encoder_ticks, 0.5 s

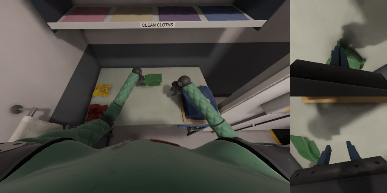R joints 8 35 -23 116 37 -90 -69, 632 -252 922, 21 16 -97, -95 -21 -24, 46. L joints 23 6 -27 83 21 -89 -53, 800 31 841, 14 -18 -97, 98 19 11, 3. Torso joints 920. Base. Head 0 58. Camera 131 -4 1664, 52 0 -85, 0 -100 0
2134,2445,1783,3367,2470,1025,1263,46,2312,2115,1743,2992,2290,1037,1446,3,920,0,0,2048,2047,2708

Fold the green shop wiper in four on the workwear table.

2211,2367,1756,3265,2472,994,1283,46,2220,2178,1736,3136,2298,1009,1424,0,919,0,0,2048,2046,2707
